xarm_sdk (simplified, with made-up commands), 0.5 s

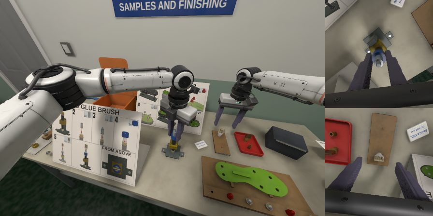R 600 -264 105, 0 0 -100, 13 99 0, 77. L 468 -3 135, 0 0 -100, -59 -81 0, 30. Base. Camera 156 11 511, 80 10 -60, 13 -99 0
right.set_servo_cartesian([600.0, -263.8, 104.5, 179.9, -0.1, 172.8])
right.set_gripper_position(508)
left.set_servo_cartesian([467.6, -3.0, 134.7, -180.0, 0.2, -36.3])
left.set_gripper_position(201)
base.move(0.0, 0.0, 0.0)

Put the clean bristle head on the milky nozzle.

right.set_servo_cartesian([600.1, -263.7, 76.6, 180.0, -0.1, 174.3])
right.set_gripper_position(309)
left.set_servo_cartesian([467.4, -3.9, 134.7, -180.0, 0.2, -37.4])
left.set_gripper_position(0)
